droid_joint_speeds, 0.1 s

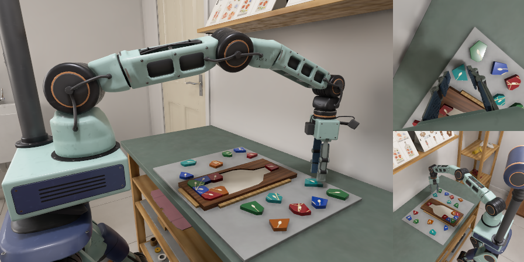R joints 18 73 16 41 -16 67 31, 702 -148 58, 0 0 -100, -61 -79 0, 52. Torso joints 345. Base. Camera -7 -606 419, 46 84 -27, 87 -49 -3

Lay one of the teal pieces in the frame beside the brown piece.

[-0.01, 0.03, -0.01, 0.01, 0.00, -0.04, 0.01, 0.63, -0.001, 0.000, 0.000, 0.00]
